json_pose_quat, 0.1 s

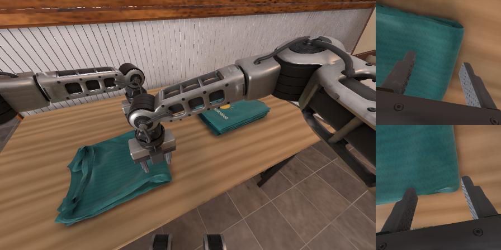R 324 96 880, -2 4 -100, 42 -90 -5, 60. L 498 178 879, -2 4 -100, 42 -91 -4, 60. Base. Head 0 45. Camera 122 0 1257, 71 0 -71, 0 -100 0
{"right": {"position": [0.324, 0.096, 0.880], "rotation": [0.022, -0.976, -0.218, 0.006], "gripper": 0.060}, "left": {"position": [0.498, 0.178, 0.879], "rotation": [0.019, -0.976, -0.217, 0.006], "gripper": 0.060}, "base": [0.000, 0.000, 0.000], "head": [0.001, 0.785]}

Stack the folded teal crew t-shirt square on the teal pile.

{"right": {"position": [0.325, 0.094, 0.875], "rotation": [0.016, -0.976, -0.218, 0.003]}, "left": {"position": [0.500, 0.175, 0.874], "rotation": [0.017, -0.976, -0.217, 0.004]}}
